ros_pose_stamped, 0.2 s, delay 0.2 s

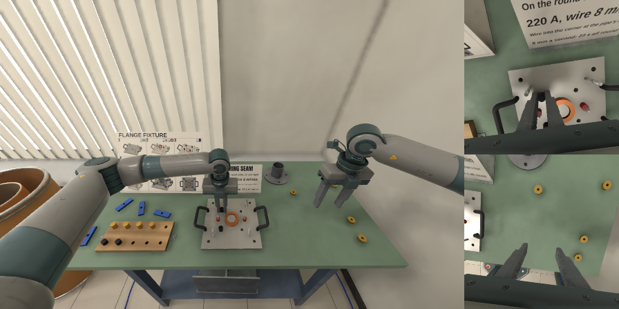R 488 -338 297, 0 0 -100, 0 -100 0, 66. L 548 43 180, 0 0 -100, 0 -100 0, 16. Base. Head 0 35. Camera 144 -2 758, 81 0 -58, 0 -100 0
right_pose: {position: {x: 0.4879, y: -0.3382, z: 0.2969}, orientation: {x: -1.000, y: 0.000, z: 0.000, w: 0.002}}
right_gripper: {position: 0.0657}
left_pose: {position: {x: 0.5479, y: 0.0435, z: 0.1795}, orientation: {x: -1.000, y: -0.001, z: 0.000, w: 0.001}}
left_gripper: {position: 0.0164}
base: {forward: 0.0000, left: 0.0000, turn_left: 0.000}
head: {pan: 0.000, tilt: 0.619}

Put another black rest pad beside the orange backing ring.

right_pose: {position: {x: 0.4880, y: -0.3382, z: 0.2969}, orientation: {x: -1.000, y: 0.000, z: -0.001, w: 0.001}}
left_pose: {position: {x: 0.5480, y: 0.0436, z: 0.1756}, orientation: {x: -1.000, y: -0.001, z: 0.001, w: 0.001}}
left_gripper: {position: 0.0000}
base: {forward: 0.0000, left: -0.0001, turn_left: 0.000}
